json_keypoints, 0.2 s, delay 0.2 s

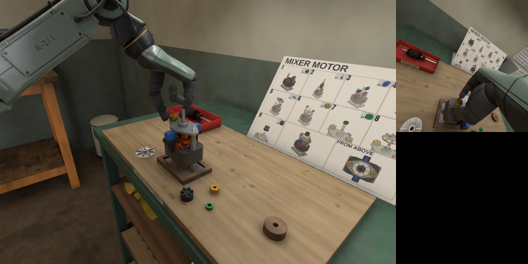R 620 155 156, 0 0 -100, 100 2 0, 12, tips 18 34 148, 20 78 150, 8 52 78, -13 49 70. Camera 524 -346 350, 27 86 -43, 96 -29 2
{"arm": {"points": [619.8, 155.0, 276.3, 603.3, 155.0, 156.3, 635.7, 155.7, 156.3], "thumb": [18.0, 33.7, 148.1], "index": [20.5, 78.1, 149.7], "middle": [8.1, 52.2, 77.8], "ring": [-13.3, 49.1, 70.2]}}

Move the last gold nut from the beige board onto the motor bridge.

{"arm": {"points": [619.8, 155.2, 278.2, 602.7, 155.2, 158.3, 636.2, 155.9, 158.2], "thumb": [18.1, 32.9, 148.1], "index": [20.2, 78.6, 149.8], "middle": [8.2, 52.2, 86.0], "ring": [-13.3, 48.4, 78.1]}}
